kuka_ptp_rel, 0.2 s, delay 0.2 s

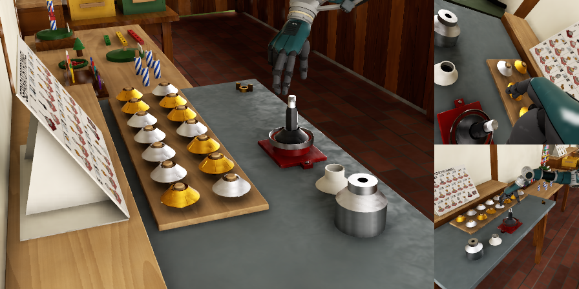R joints 23 52 -30 111 53 -63 4, 514 -197 183, 2 -2 -100, 85 53 1, 96, tips 15 -12 123, 24 105 125, 7 106 125, -10 41 66, -21 39 59. Torso joints 824. Base. Camera 1193 886 615, -37 -83 -42, -91 42 -4

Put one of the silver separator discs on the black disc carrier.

PTP_REL {A1 0.07, A2 -0.06, A3 -0.04, A4 -0.09, A5 0.00, A6 -0.03, A7 -0.04}
SET_base({forward 0.9, left 0.0, turn_left 0.22})
